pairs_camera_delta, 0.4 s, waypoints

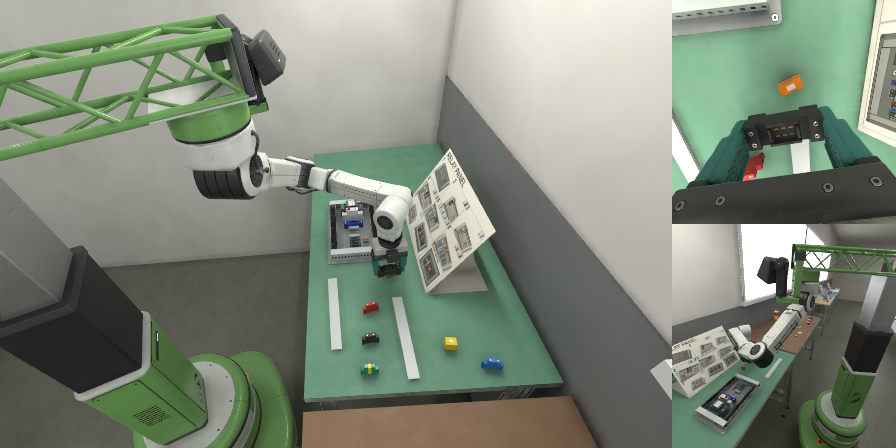R 164 138 1006, 9 73 68, 99 -15 3, 73. Base. Camera 877, -9 -73 -68

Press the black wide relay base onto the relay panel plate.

position x=-59 y=-87 z=+110 rotation rx=+0.1 ry=+2.0 rz=+2.1 grip=-10
